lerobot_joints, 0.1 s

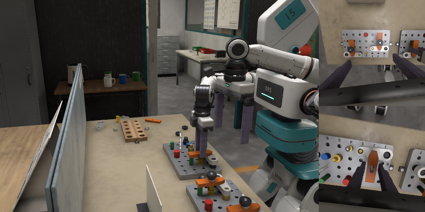R joints 96 -13 -91 49 -84 92 62, 499 107 928, -1 0 -100, -2 100 0, 38. L joints 134 44 -118 69 -63 105 -150, 499 360 1126, 0 0 -100, 17 -99 0, 128. Torso joints 315. Base. Camera 890 1137 1476, -20 -93 -30, -98 21 0
{"right_j1.pos": 96.3, "right_j2.pos": -13.2, "right_j3.pos": -90.6, "right_j4.pos": 49.4, "right_j5.pos": -83.7, "right_j6.pos": 92.4, "right_j7.pos": 61.9, "right_grip.pos": 30, "left_j1.pos": 134.2, "left_j2.pos": 44.2, "left_j3.pos": -118.0, "left_j4.pos": 69.0, "left_j5.pos": -63.3, "left_j6.pos": 105.4, "left_j7.pos": -149.6, "left_grip.pos": 100, "t1.pos": 315.1, "forward.pos": 0.0, "left.pos": 0.0, "turn_left.pos": 0.0}

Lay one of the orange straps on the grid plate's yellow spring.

{"right_j1.pos": 96.6, "right_j2.pos": -13.3, "right_j3.pos": -90.5, "right_j4.pos": 49.3, "right_j5.pos": -83.5, "right_j6.pos": 92.7, "right_j7.pos": 61.8, "right_grip.pos": 35, "left_j1.pos": 134.2, "left_j2.pos": 44.2, "left_j3.pos": -118.0, "left_j4.pos": 69.0, "left_j5.pos": -63.3, "left_j6.pos": 105.4, "left_j7.pos": -149.6, "left_grip.pos": 100, "t1.pos": 315.1, "forward.pos": 0.0, "left.pos": 0.0, "turn_left.pos": 0.0}
